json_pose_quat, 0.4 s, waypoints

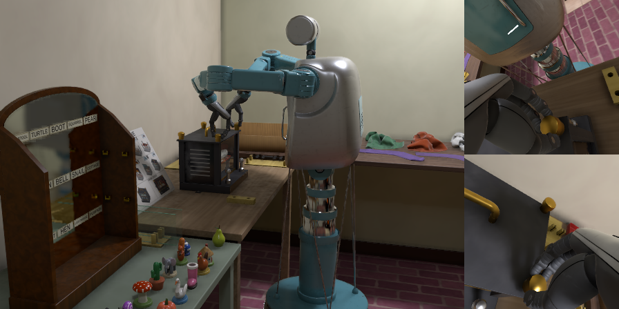R 414 -138 249, -19 8 -98, 91 -36 -21, 20, tips 15 28 124, 24 62 125, 6 65 125. L 414 138 248, 18 9 -98, 86 47 20, 17, tips 16 -30 124, 25 -66 126, 5 -58 124. Base. Camera -250 2172 644, 28 -94 -22, -96 -28 0
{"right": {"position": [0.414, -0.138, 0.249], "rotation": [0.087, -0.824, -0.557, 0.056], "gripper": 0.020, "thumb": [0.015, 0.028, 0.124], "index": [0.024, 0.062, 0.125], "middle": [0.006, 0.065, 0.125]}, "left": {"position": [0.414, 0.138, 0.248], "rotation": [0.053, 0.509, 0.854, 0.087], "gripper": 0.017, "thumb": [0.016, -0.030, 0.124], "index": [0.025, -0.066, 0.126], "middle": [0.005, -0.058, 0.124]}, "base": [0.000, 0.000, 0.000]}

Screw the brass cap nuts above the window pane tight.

{"right": {"position": [0.413, -0.140, 0.249], "rotation": [0.095, -0.887, -0.450, 0.048], "gripper": 0.005, "thumb": [0.019, 0.059, 0.112], "index": [0.021, 0.048, 0.119], "middle": [0.005, 0.050, 0.118]}, "left": {"position": [0.411, 0.141, 0.248], "rotation": [0.065, 0.613, 0.783, 0.082], "gripper": 0.002, "thumb": [0.019, -0.063, 0.109], "index": [0.022, -0.047, 0.119], "middle": [0.005, -0.046, 0.118]}}
